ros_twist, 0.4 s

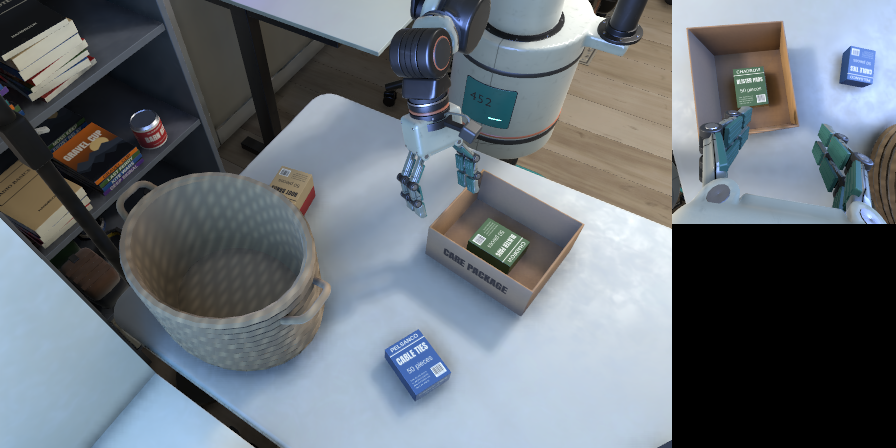R 553 79 891, 17 33 -93, 88 -48 -1, 94. Camera 1105 284 1616, -45 -37 -81, -56 83 -7

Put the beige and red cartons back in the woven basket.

twist: {linear: {x: 0.068, y: -0.230, z: -0.017}, angular: {x: 0.00, y: 0.00, z: -0.70}}
gripper: {position: 0.094}
